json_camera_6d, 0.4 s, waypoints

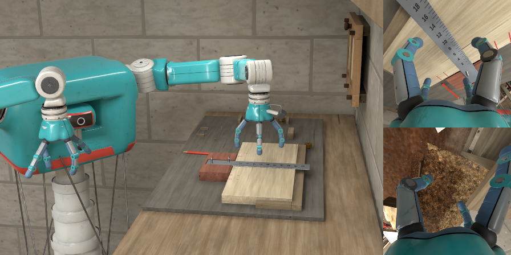R -323 97 1462, 4 96 29, 80 14 -58, 70, tips 0 -42 123, 96 0 108, 0 42 123, -96 0 109. L 198 48 1732, 4 95 30, -10 30 -95, 112, tips 0 63 123, 62 0 124, 0 -63 124, -62 0 124. Base. Camera 645, -3 -96 -29
{"right": {"position": [-0.323, 0.097, 1.462], "rotation": [0.592, -0.256, 0.764, 0.805, 0.142, -0.576], "gripper": 0.070, "thumb": [0.000, -0.042, 0.123], "index": [0.096, 0.000, 0.108], "middle": [0.000, 0.042, 0.123], "ring": [-0.096, 0.000, 0.109]}, "left": {"position": [0.198, 0.048, 1.732], "rotation": [0.994, -0.005, -0.111, -0.104, 0.298, -0.949], "gripper": 0.112, "thumb": [0.000, 0.063, 0.123], "index": [0.062, 0.000, 0.124], "middle": [0.000, -0.063, 0.124], "ring": [-0.062, 0.000, 0.124]}, "base": [0.000, 0.000, 0.000]}

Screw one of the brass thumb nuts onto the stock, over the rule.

{"right": {"position": [-0.323, 0.097, 1.463], "rotation": [0.592, -0.256, 0.764, 0.805, 0.141, -0.576], "gripper": 0.070, "thumb": [0.000, -0.042, 0.124], "index": [0.096, 0.000, 0.109], "middle": [0.000, 0.042, 0.123], "ring": [-0.096, 0.000, 0.108]}, "left": {"position": [0.274, 0.020, 1.809], "rotation": [0.849, -0.181, 0.496, 0.527, 0.235, -0.817], "gripper": 0.087, "thumb": [0.000, 0.053, 0.124], "index": [0.046, 0.000, 0.124], "middle": [0.000, -0.046, 0.124], "ring": [-0.046, 0.000, 0.123]}, "base": [0.000, 0.000, 0.000]}
